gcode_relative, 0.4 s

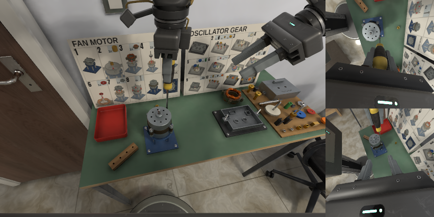R 426 -196 316, 0 71 -71, 100 -1 0, 46. L 438 -15 285, 0 0 -100, 99 -17 0, 29. Base. Head 0 50. Camera 128 0 508, 64 0 -77, 0 -100 0

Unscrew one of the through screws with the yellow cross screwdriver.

T2 G91 G1 X0.4 Y-0.1 Z0.0 A0.1 B0.1 C-51.6 S0.4
